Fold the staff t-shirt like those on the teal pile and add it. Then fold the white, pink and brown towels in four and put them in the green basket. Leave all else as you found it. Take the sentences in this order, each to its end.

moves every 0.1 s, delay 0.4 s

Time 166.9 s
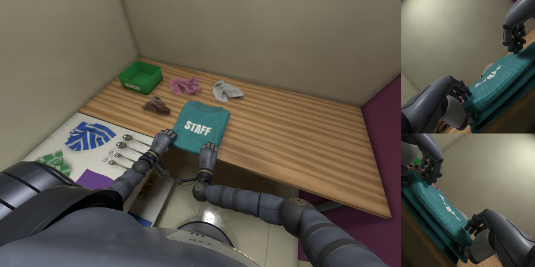C555 R510672346525570566498432573037t515520624i521573625m504572625r488571622l472574609e566619267 L465672363525571566461570440038t516480624i521427625m504428625r488429622l472428609e412626250 E520554

R499501499 L500501499
R500501499
hold
hold
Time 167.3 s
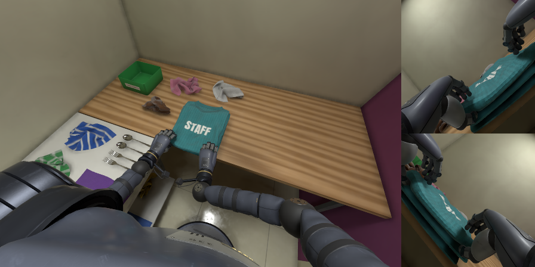C555 R510673345525570566498432573035t515521624i521572625m504572625r488572622l472574609e566619266 L465672362525570566461570440035t515478624i521428626m504428625r488428622l473425609e412626250 E520554

R499500496499500500500 L498500496499500501500
R497500491498500500500 L497500491
R496499488498500500500 L496499488498500501500
R496498487498500500500 L495498487
R496498487498500501500 L495497487498500501500
R496497487497500501500 L496497487497500501500
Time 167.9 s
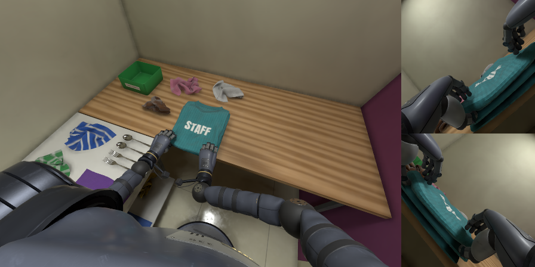C555 R510673344525571566498432574035t515521624i521572625m504572625r488573622l472574609e566620266 L465673360525571566461569440035t515478624i521428626m504428625r488428622l473425609e411625248 E520554

R496493488494500502500 L497494489494500502500
R497490490491500503500 L497491490491500504500
R498485492489500504500e512494504 L497485492489500504500
R498481494489500504500e513492506 L498481493488500504500
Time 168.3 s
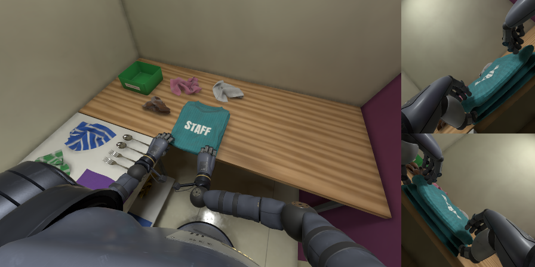C555 R508672338524573564499435576035t515521624i521572625m504572625r488573622l472574609e567621264 L463671355524573564460567438035t515478624i521428626m504428625r488428622l473425609e409623243 E520554

R499478495489499504500e512493506 L499479495489500504500
R499479496490500504500e510494505 L500478496490500504500
R499480498492500503500 L500480497492500503500
R500484499494500502500 L500484498494500502500
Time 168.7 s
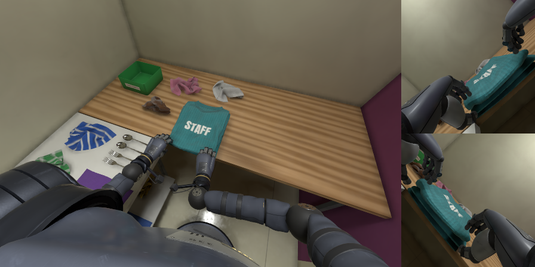C555 R506667334520582553502446584035t515521624i521572625m504572625r488573622l472574609e572619265 L461667351520582553457556429035t515478624i521428626m504428625r488428622l473425609e404619241 E520554

R501491500496500501500 L500491499
L500496500499500501500
R500500500
hold
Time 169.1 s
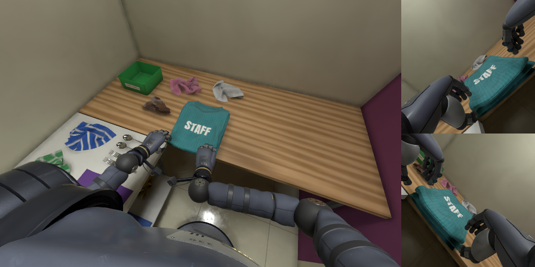C555 R506658332516590542504457590035t515521624i521572625m504572625r488573622l472574609e575617267 L461658349515590541454543422035t515478624i521428626m504428625r488428622l473425609e400617243 E520554

hold
hold
L500501500 B500500505
B500500519
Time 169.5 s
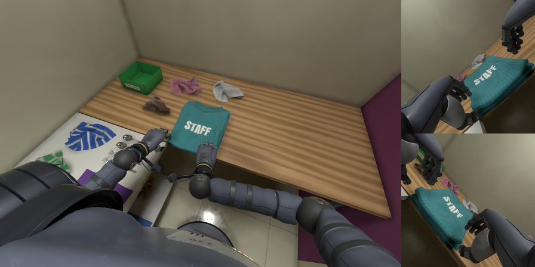C555 R506656332515591539504460591035t515521624i521572625m504572625r488573622l472574609e576617267 L461656348514591539454541422035t515478624i521428626m504428625r488428622l473425609e400617243 E520554

L499501500 B500500537
B500500551
R498500500 B500500554
B500500547
B500500531
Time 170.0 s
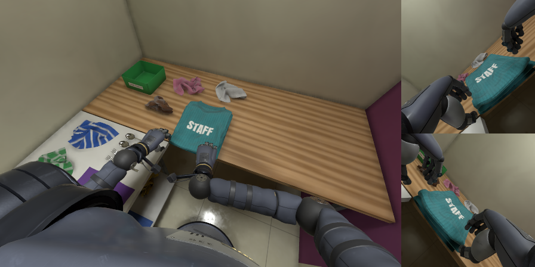C555 R506657332515591539504460591035t515521624i521572625m504572625r488573622l472574609e575617267 L460656348514591539454541422035t515478624i521428626m504428625r488428622l473425609e399617243 E520554

R502501499 B501500512
L502500500 B508500500
R502501500 B519500497
B531500498
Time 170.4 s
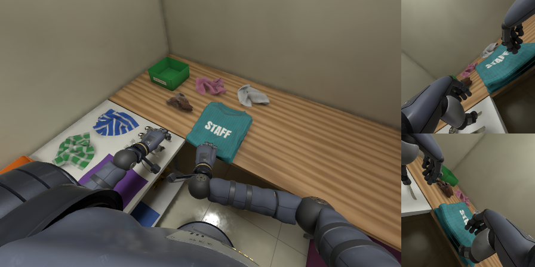C555 R506656332515591539504460591035t515521624i521572625m504572625r488573622l472574609e577617266 L461657348515591539454541422035t515478624i521428626m504428625r488428622l473425609e401617245 E520554

B541500499
B550500499
B557500499
B563500499
